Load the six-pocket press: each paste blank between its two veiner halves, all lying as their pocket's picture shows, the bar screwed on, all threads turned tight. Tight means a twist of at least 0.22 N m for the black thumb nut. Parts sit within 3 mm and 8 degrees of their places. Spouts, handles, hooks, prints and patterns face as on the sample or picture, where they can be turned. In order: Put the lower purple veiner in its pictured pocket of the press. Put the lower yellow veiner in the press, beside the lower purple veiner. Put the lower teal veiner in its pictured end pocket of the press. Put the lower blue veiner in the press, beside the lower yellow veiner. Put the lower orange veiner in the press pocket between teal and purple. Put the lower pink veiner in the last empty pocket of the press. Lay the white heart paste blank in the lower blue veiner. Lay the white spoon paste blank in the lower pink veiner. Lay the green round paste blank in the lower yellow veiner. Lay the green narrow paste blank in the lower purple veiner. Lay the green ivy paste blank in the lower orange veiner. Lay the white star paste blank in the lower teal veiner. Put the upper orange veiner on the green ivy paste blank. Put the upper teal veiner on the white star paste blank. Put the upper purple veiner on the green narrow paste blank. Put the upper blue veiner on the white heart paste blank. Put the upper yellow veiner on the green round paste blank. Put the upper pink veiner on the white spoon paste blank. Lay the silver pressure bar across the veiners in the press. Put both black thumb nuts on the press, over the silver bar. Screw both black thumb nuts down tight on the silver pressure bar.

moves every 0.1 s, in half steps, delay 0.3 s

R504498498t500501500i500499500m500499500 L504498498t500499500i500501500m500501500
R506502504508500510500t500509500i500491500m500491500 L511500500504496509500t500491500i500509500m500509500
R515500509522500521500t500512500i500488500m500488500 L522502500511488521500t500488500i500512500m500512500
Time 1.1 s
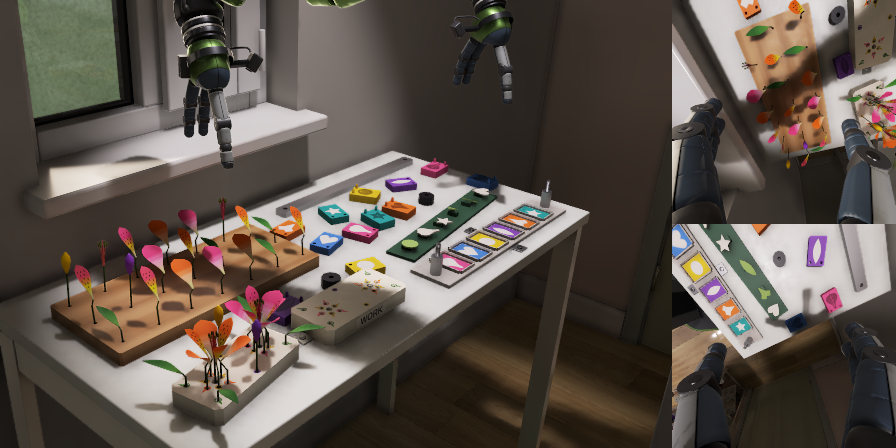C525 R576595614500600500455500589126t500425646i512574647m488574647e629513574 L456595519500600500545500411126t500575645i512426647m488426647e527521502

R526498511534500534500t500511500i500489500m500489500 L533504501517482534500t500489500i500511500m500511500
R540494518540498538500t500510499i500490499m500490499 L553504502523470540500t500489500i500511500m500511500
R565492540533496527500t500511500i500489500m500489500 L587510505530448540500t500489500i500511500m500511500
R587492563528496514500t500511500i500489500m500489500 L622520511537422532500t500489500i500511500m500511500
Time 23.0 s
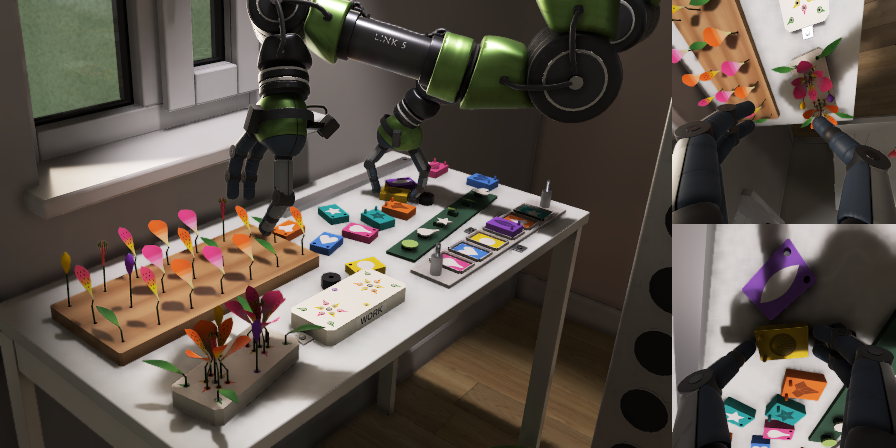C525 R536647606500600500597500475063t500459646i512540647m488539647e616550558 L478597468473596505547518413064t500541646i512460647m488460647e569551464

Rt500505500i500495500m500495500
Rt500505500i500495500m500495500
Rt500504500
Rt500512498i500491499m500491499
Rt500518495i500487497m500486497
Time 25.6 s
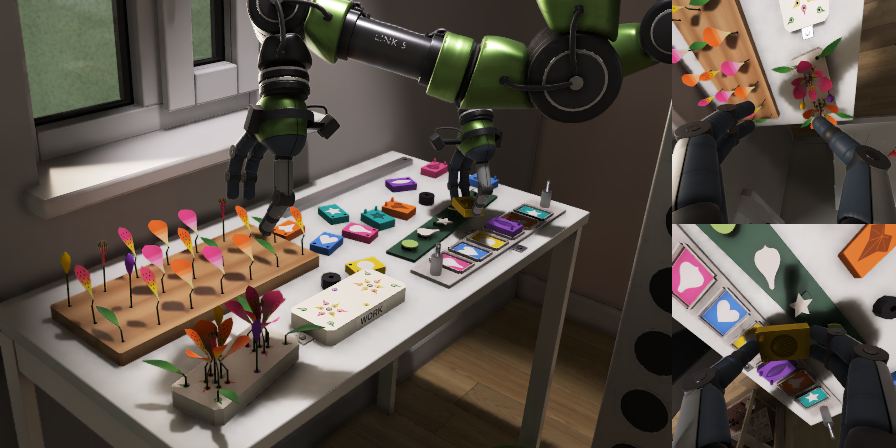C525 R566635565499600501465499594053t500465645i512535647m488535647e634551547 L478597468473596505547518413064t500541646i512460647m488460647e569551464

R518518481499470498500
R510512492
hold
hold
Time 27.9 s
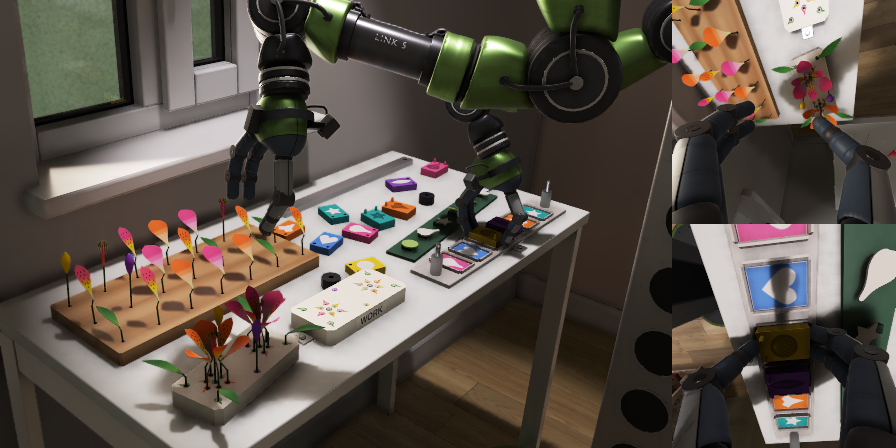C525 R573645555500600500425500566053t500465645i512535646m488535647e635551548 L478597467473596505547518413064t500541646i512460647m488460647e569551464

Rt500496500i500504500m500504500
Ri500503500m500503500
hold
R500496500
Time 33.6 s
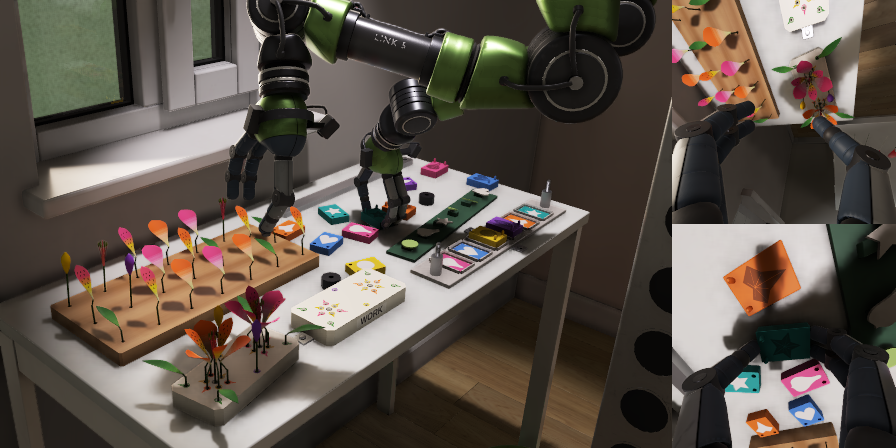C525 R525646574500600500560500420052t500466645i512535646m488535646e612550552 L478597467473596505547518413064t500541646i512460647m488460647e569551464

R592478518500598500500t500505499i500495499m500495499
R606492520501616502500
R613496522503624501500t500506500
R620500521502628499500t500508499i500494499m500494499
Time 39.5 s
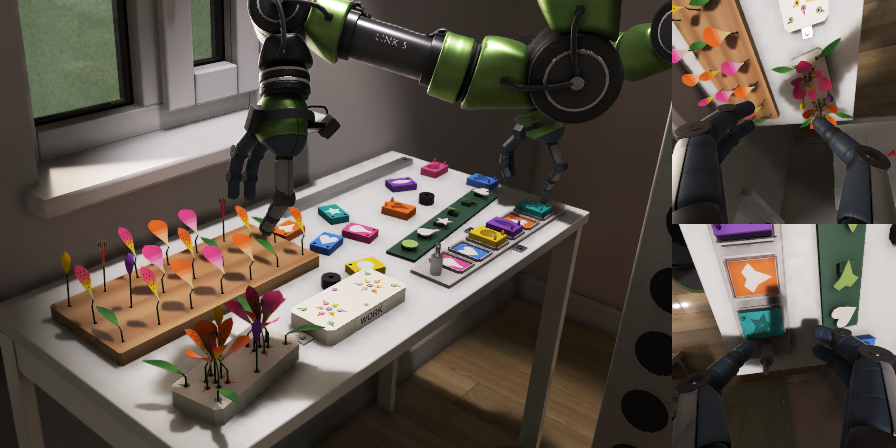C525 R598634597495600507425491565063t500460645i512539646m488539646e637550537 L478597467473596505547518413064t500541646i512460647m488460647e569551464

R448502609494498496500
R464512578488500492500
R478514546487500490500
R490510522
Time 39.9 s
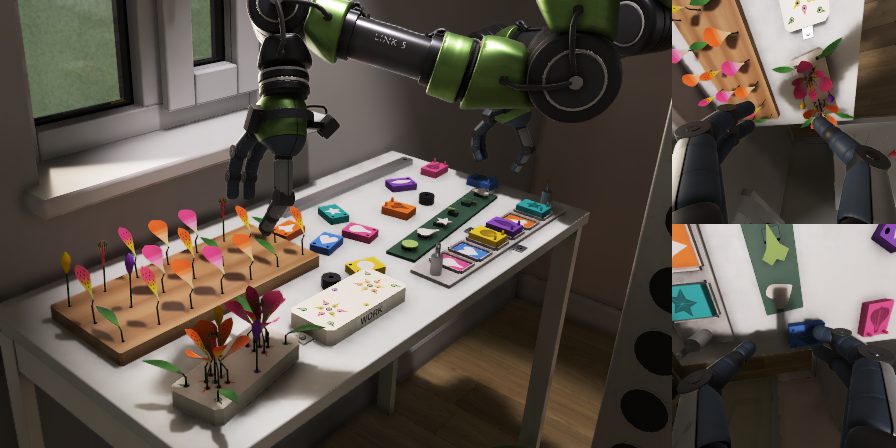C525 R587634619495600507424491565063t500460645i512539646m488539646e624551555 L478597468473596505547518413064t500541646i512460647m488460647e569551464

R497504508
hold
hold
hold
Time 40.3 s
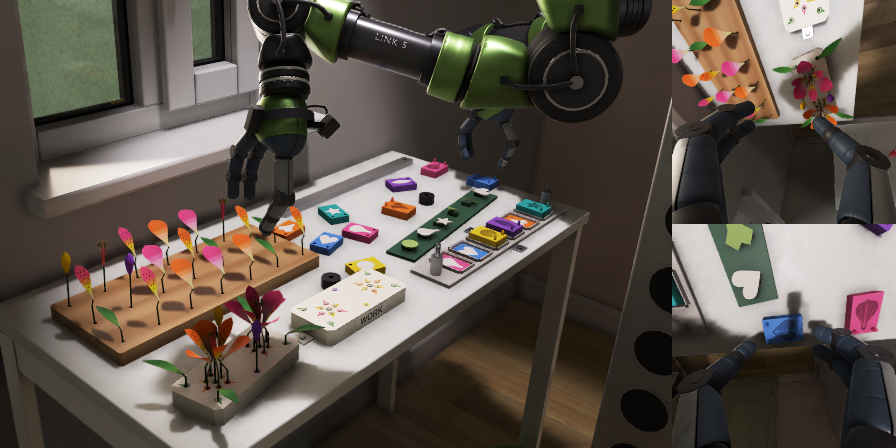C525 R584636627499600501424499565063t500460645i512539646m488539646e615549570 L478597468473596505547518413064t500541646i512460647m488460647e569551464

hold
hold
R502520499
R502542499
R502554499499500498500
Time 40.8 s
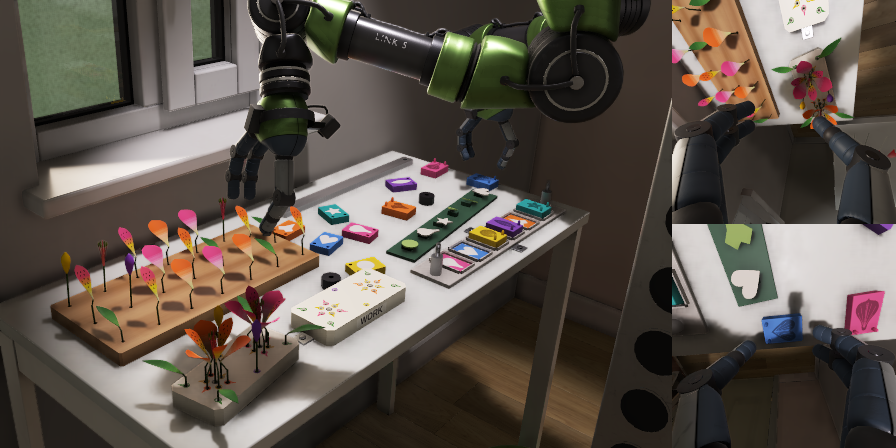C525 R584636627499600501424499565063t500460645i512539646m488539646e614548571 L478597468473596505547518413064t500541646i512460647m488460647e569551464

R502552499
R502540499
R502528499
R501516497
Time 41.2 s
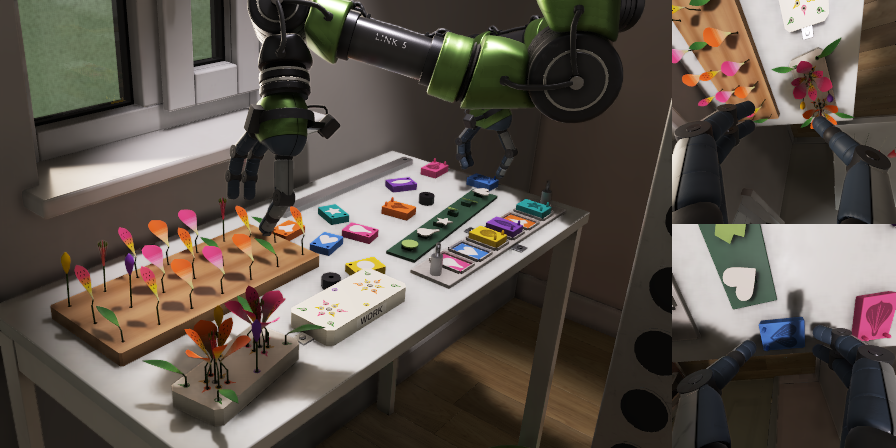C525 R584642627500600500424500565063t500460645i512539646m488539646e613548573 L478597468473596505547518413064t500541646i512460647m488460647e569551464

hold
hold
hold
hold
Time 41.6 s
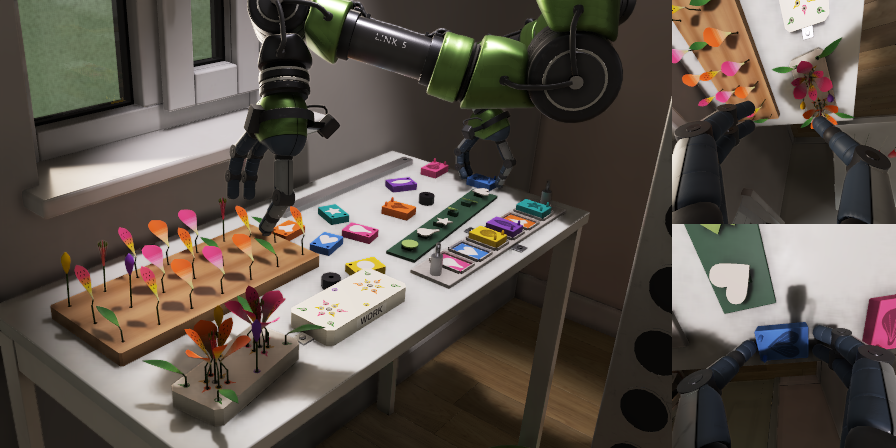C525 R584647627500600500424500565063t500460645i512539646m488539646e610546577 L478597468473596505547518413064t500541646i512460647m488460647e569551464

Rt500505500i500495500m500495500
hold
Ri500495500m500495500
Rt500507499i500495500m500495500
Rt500515497i500489498m500489498
Rt500519495i500486497m500486497
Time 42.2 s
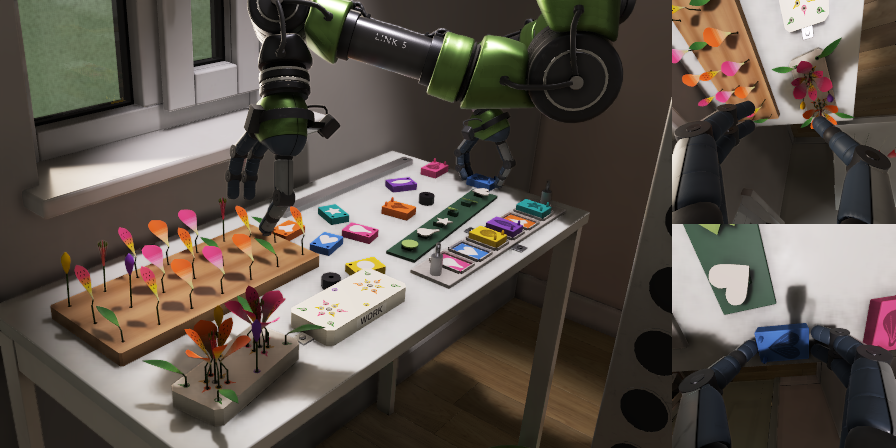C525 R584647627500600500424500565057t500463645i512537646m488537646e610546577 L478597468473596505547518413064t500541646i512460647m488460647e569551464

R502490499t500515497i500488498m500488498
R502474499t500513498i500489499m500489499
R500454489502500504500t500510499i500491499m500491499
R495434474507500506500t500508499i500493499m500492499
R490434439510500509500t500507499i500494499m500494499
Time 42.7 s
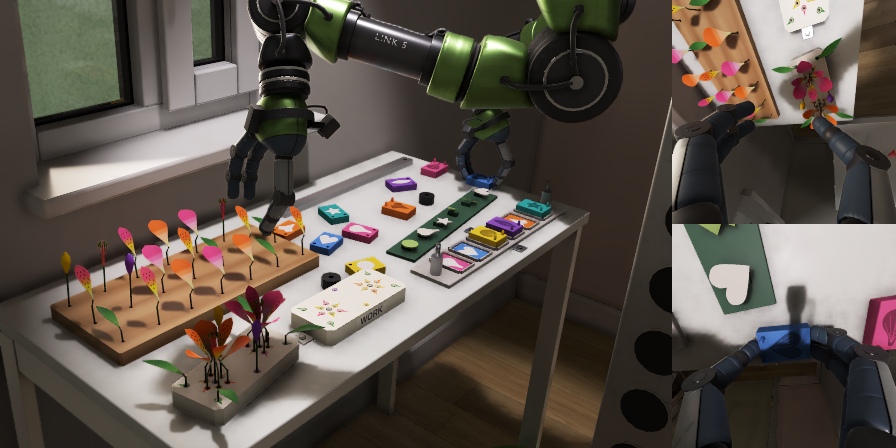C525 R584647627500600500424500565052t500466645i512535646m488535646e610546577 L478597468473596505547518413064t500541646i512460647m488460647e569551464

R480452402510500509500t500506499i500495499m500495499
R472476366508500510500t500505499
R467490345506500508500
R464496337501500508500
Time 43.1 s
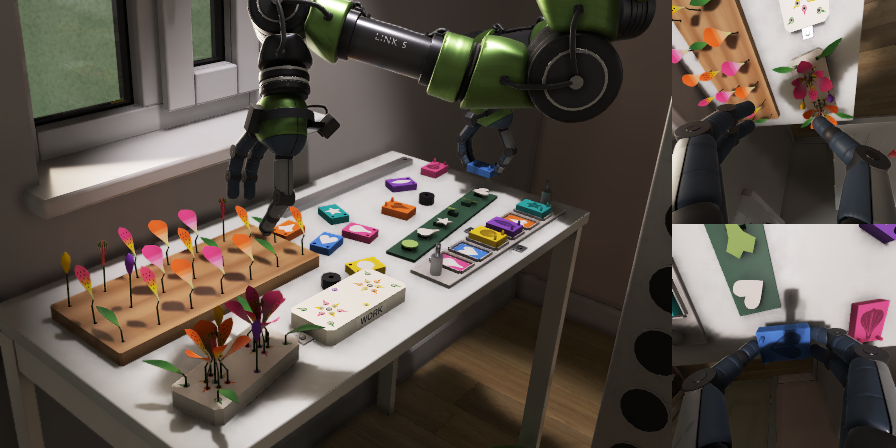C525 R582638623497600504424495565053t500466645i512535647m488535647e615549568 L478597468473596505547518413064t500541646i512460647m488460647e569551464

R462498334498500505500t500507499
R462500332494500502500i500494499m500494499
R462502332490500498500
R461502330489500494500
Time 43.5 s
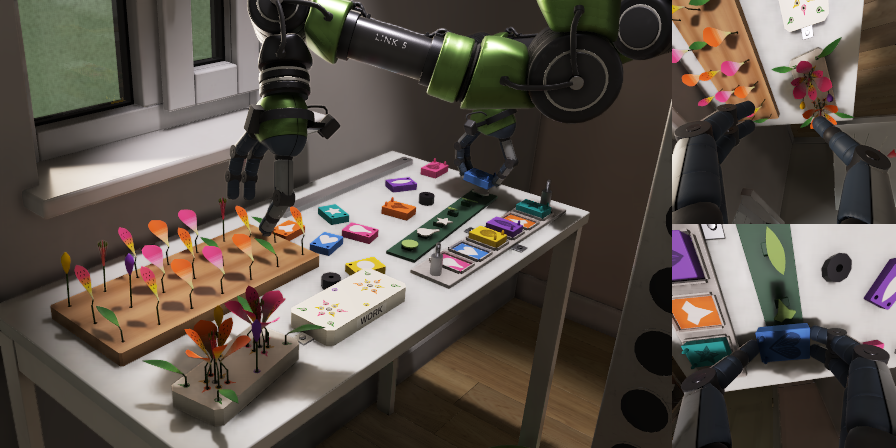C525 R577636599493599507424490565053t500465645i512535646m488535646e626552552 L478597467473596505547518413064t500541646i512460647m488460647e569551464

R461500330489502489500
R462500338491502489500
R467500349492502490500
R472506377
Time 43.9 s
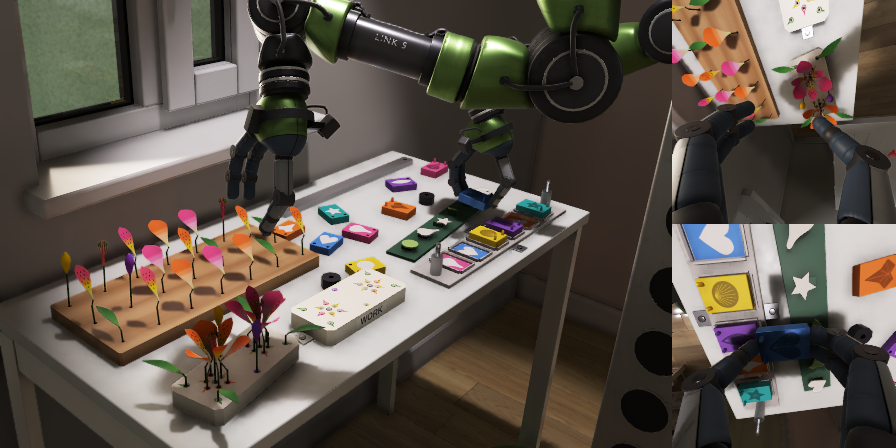C525 R570636572495600504424493565053t500465645i512535646m488535646e633551547 L478597468473596505547518413064t500541646i512460647m488460647e569551464

R482516410
R490520446
R495516472
hold
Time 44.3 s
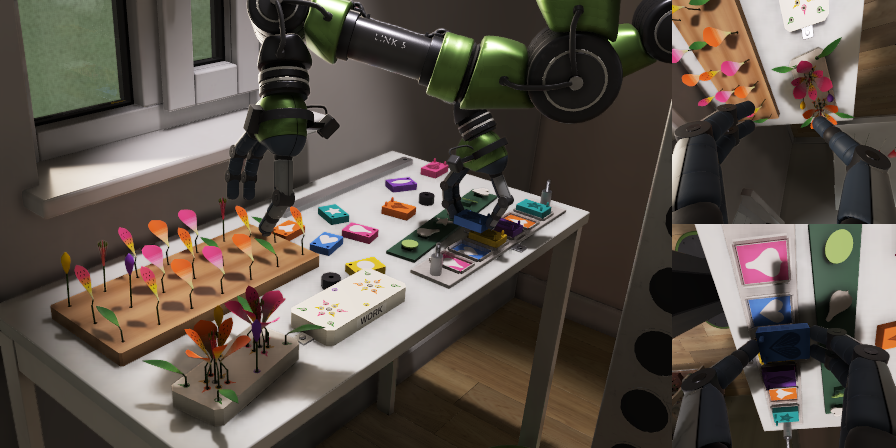C525 R565636550500600501425499566053t500465645i512535646m488535646e632551549 L478597467473596505547518413064t500541646i512460647m488460647e569551464

hold
hold
hold
hold
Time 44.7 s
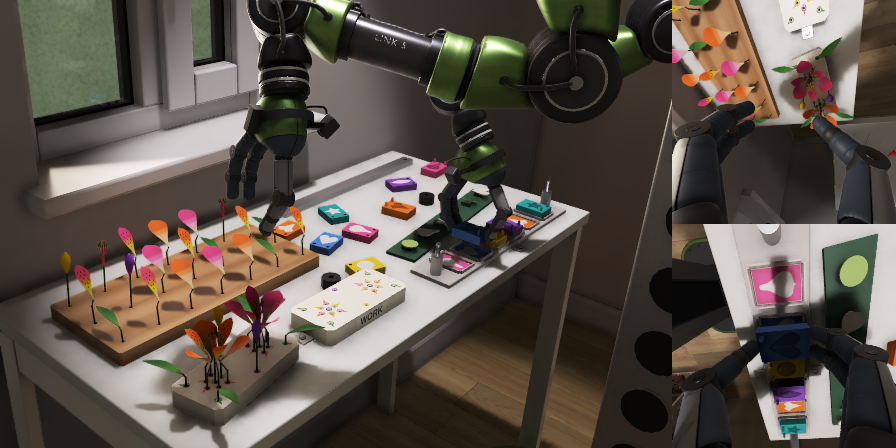C525 R564639545500600500425500566053t500465645i512535646m488535646e631552550 L478597467473596505547518413064t500541646i512460647m488460647e569551464

hold
R504510498
R504522498
R504532498
R504532498
R504528498500498500500
R502520499
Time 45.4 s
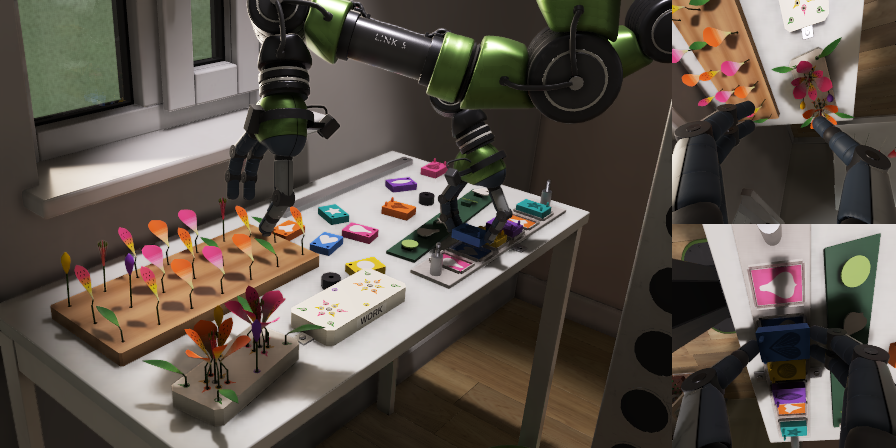C525 R564640545500600500425500566053t500465645i512535646m488535646e630552550 L478597467473596505547518413064t500541646i512460647m488460647e569551464

R502512499
hold
R502502499
hold
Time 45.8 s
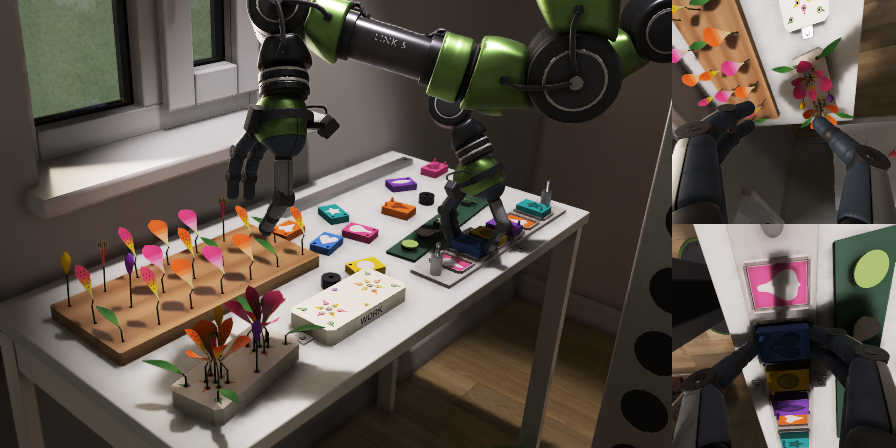C525 R564645544500600500424500565053t500465645i512535646m488535646e628552550 L478597467473596505547518413064t500541646i512460647m488460647e569551464

hold
Rt500505500i500496500m500496500
Rt500502500i500499500m500499500
Rt500499500i500501500m500501500
R502498499t500498500i500502500m500502500
Rt500497500i500503500m500503500
Rt500497500i500504500m500504500
Rt500497500i500503500m500503500
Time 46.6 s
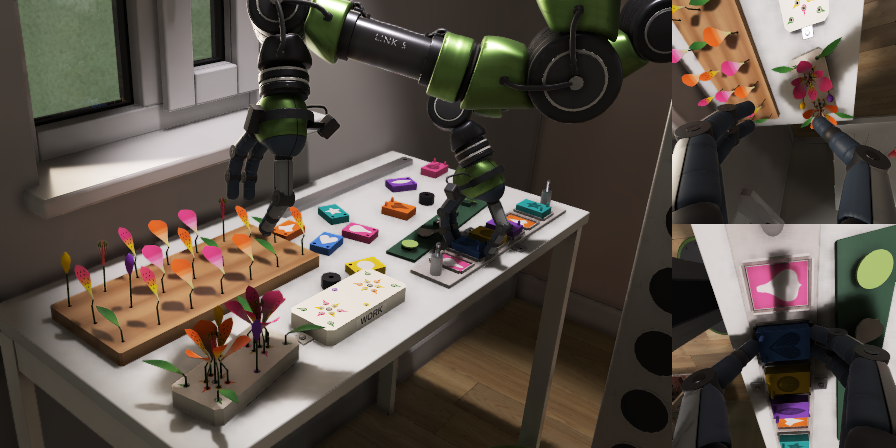C525 R564646544500600500424500565056t500463645i512536646m488536646e628552550 L478597467473596505547518413064t500541646i512460647m488460647e569551464

hold
R500498500
R500484500t500499500
R499466503
R495442513
R484428529501498502500
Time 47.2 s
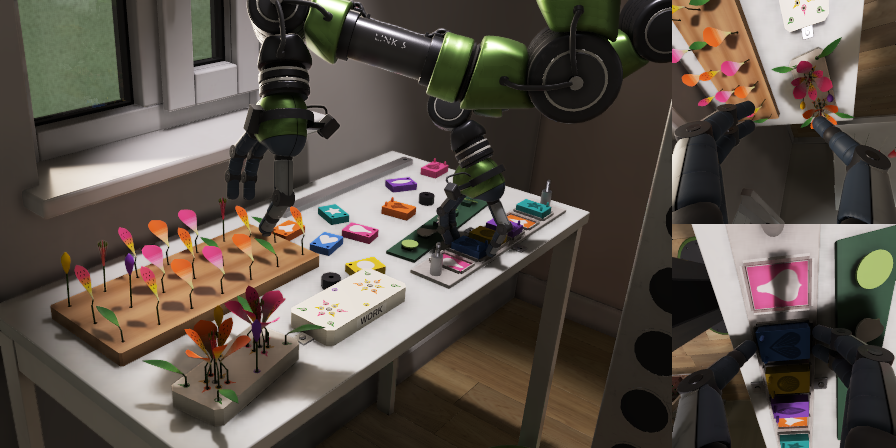C525 R564645544500600500424500565062t500460645i512539646m488539646e628552550 L478597467473596505547518413064t500541646i512460647m488460647e569551464

R466442558502494504500
R447466585504490509500
R432486607505486511500
R422496620505486511500
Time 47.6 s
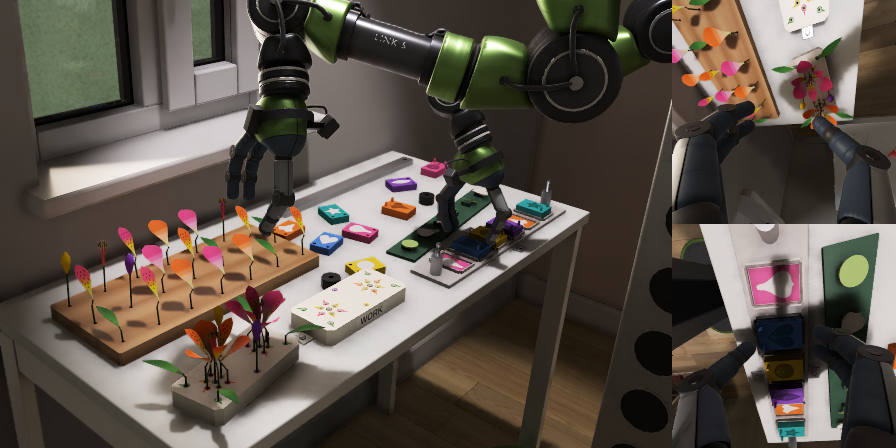C525 R563638546500600500424500565063t500460645i512539646m488539646e630552550 L478597467473596505547518413064t500541646i512460647m488460647e569551464

R420498625506484508500
R421498627505486502500
R426498618504486498500
R433498604501488493500
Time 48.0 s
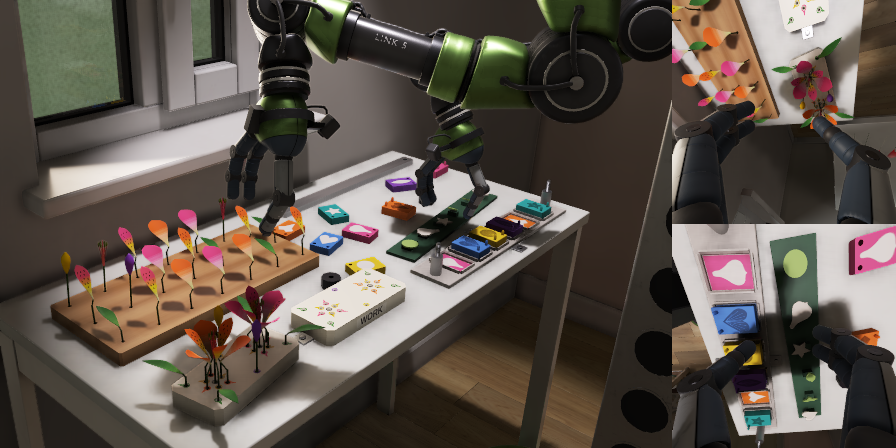C525 R553634561494600501420495560063t500460645i512539646m488539646e622551552 L478597467473596505547518413064t500541646i512460647m488460647e569551464

R450506577498490490500
R466514553497494488500
R484514529498496490500
hold
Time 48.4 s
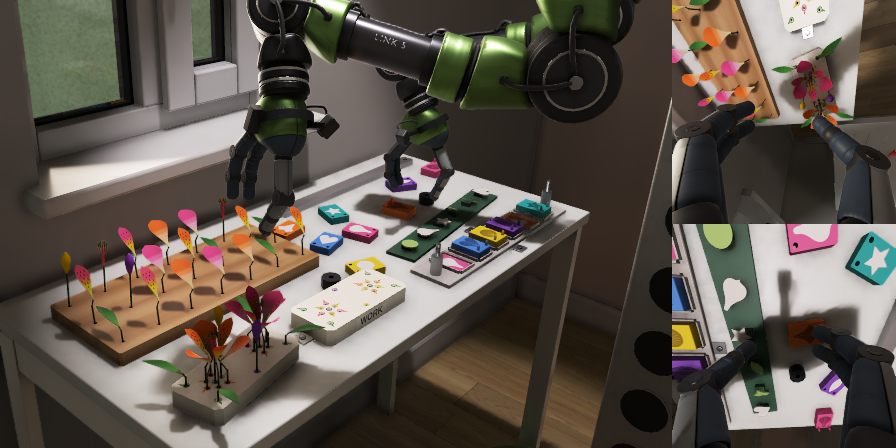C525 R541634580494600502416494554063t500460645i512539646m488539646e605548559 L478597468473596505547518413064t500541646i512460647m488460647e569551464

R499502503
R500498500500500500500
hold
hold
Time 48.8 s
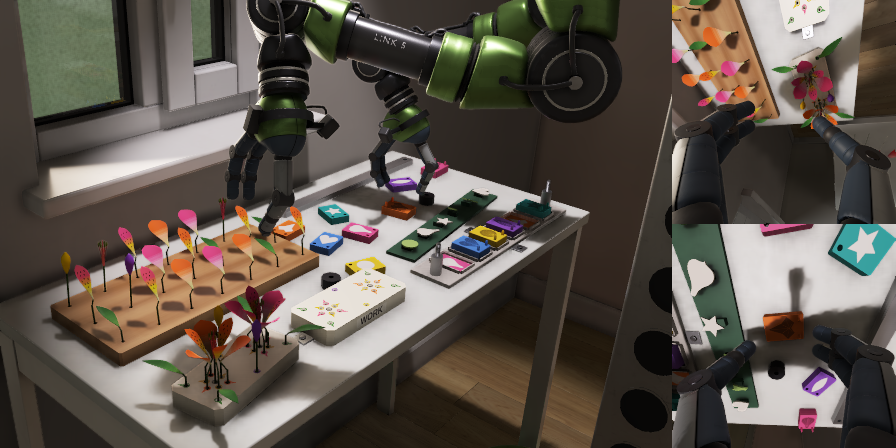C525 R536636587500600500414500551063t500460645i512539646m488539646e593544565 L477598468473596505547518413064t500541646i512460647m488460647e569551464

hold
R502522499500502500500
R502544499
R504556498
R502552499500502500500
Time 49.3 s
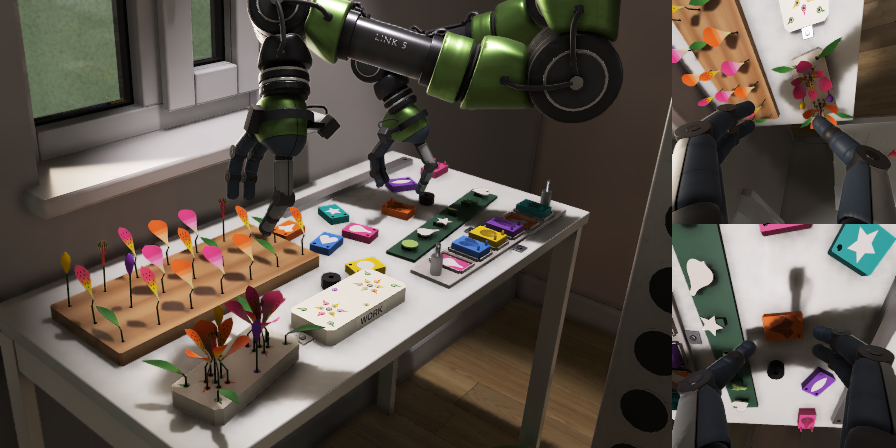C525 R536636587500600500414500551063t500460645i512539646m488539646e593544565 L478597467473596505547518413064t500541646i512460647m488460647e569551464

R503540501
R502528499
R502516499
hold
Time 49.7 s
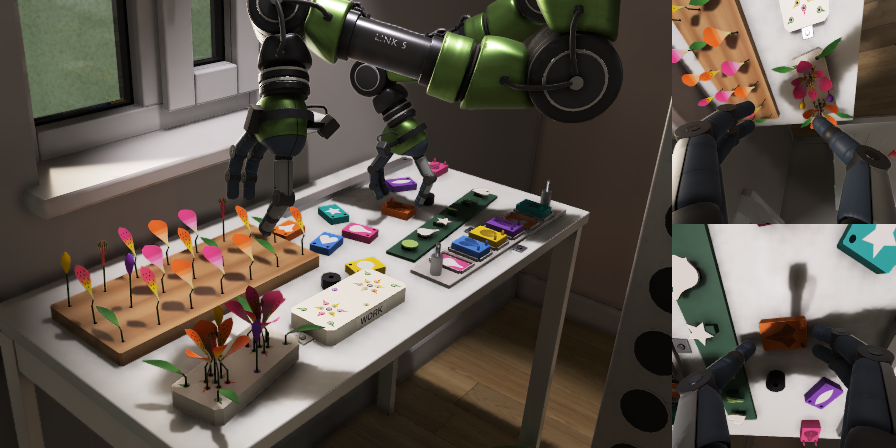C525 R536644587500600500415500552063t500460645i512539646m488539646e588541567 L478597467473596505547518413064t500541646i512460647m488460647e569551464

hold
hold
hold
Rt500504500i500496500m500496500
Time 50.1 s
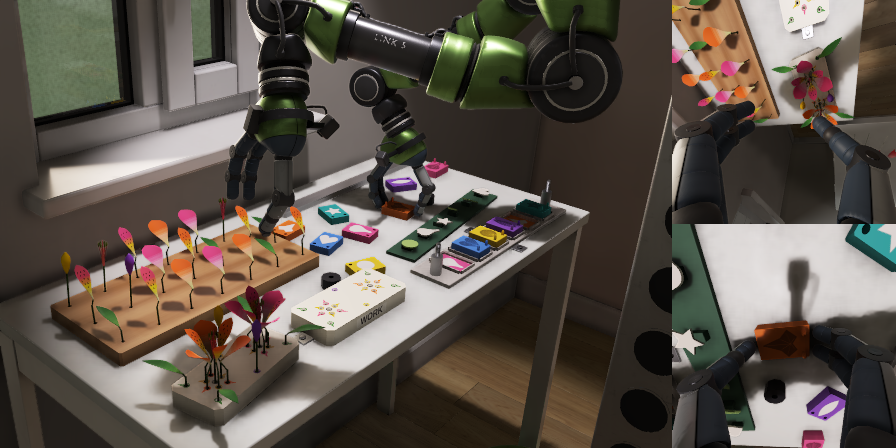C525 R536647587500600500415500552063t500460645i512539646m488539646e583538569 L478597467473596505547518413064t500541646i512460647m488460647e569551464

Rt500505500i500495500m500495500
Rt500505500
Rt500508499i500494499m500494499
Rt500516497i500488498m500488498
Rt500518496i500486498m500486498
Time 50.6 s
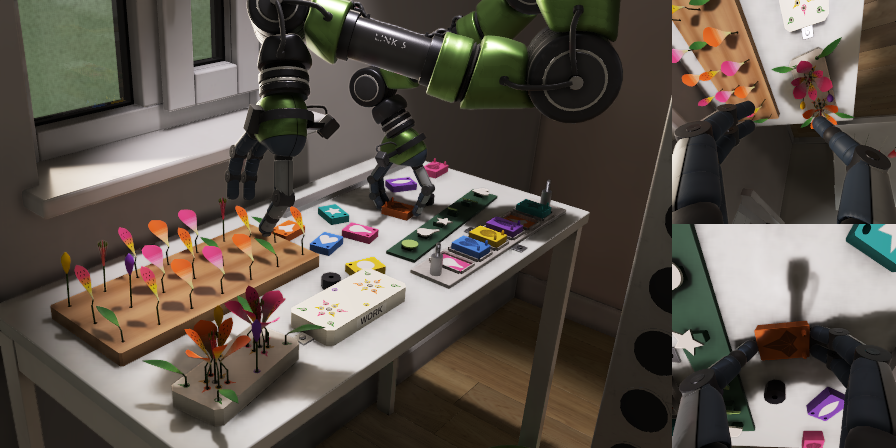C525 R536648587500600500415500552056t500463645i512536646m488536646e583538569 L478597467473596505547518413064t500541646i512460647m488460647e569551464

R503496501t500514497i500488498m500488498
R503482501t500512498i500489499m500489499
R504464500500498500500t500509498i500492499m500492499
R510442498500486500500t500508499i500493499m500493499
R522430495501470502500t500506499i500494499m500494499
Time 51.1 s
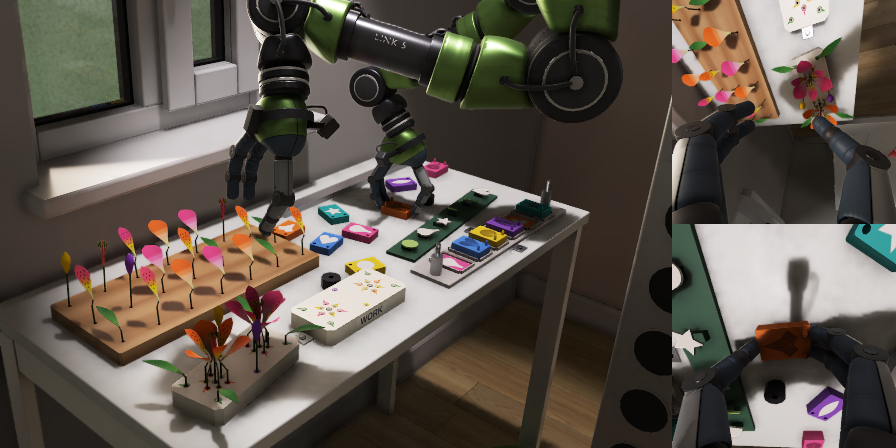C525 R536647587500600500415500552052t500466645i512534646m488534646e583538569 L478597467473596505547518413064t500541646i512460647m488460647e569551464

R542442491502440504500t500505499i500495499m500495499
R562464487502414506500
R576484485501390502500t500505500
R583494485501378497500t500507499i500494499m500494499
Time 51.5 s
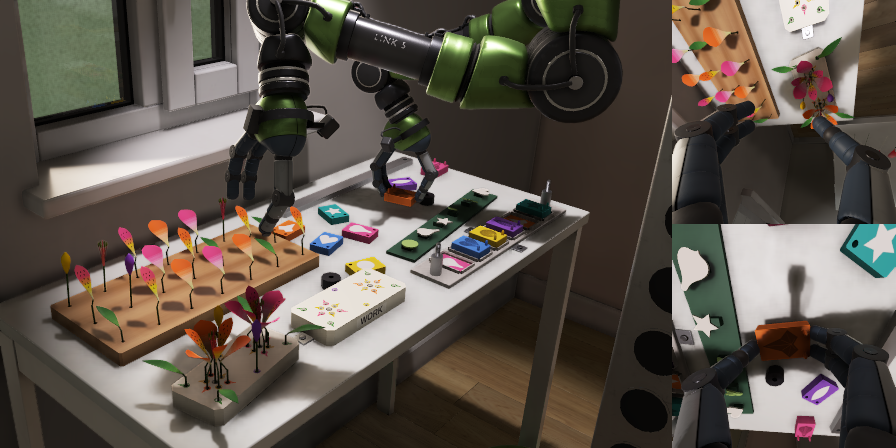C525 R537639587500600500410500544053t500465645i512535646m488535647e591543566 L478597467473596505547518413064t500541646i512460647m488460647e569551464

R585498486500370496500t500508499
R587498485500368496500
R589498484501368497500
R591498483502368499500
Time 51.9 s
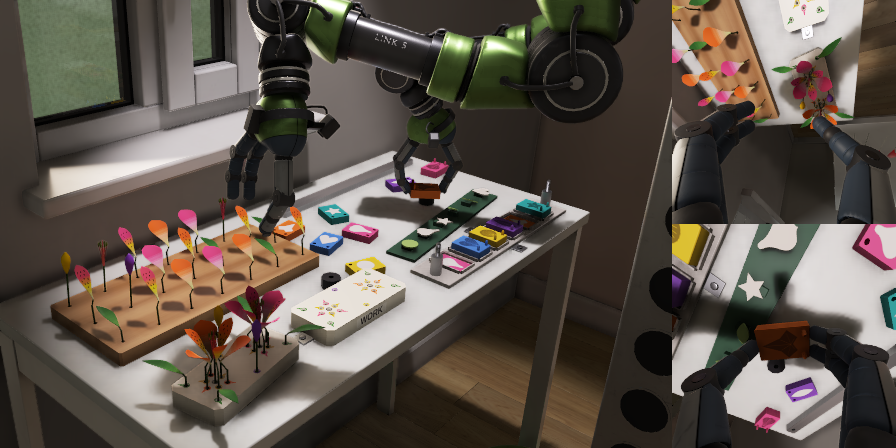C525 R549636585498600500401498488053t500465645i512534646m488534646e607549558 L478597467473596505547518413064t500541646i512460647m488460647e569551464

R591498483502368499500
R591498485502368499500
R589498484502368499500
R589500484502368499500t500507499
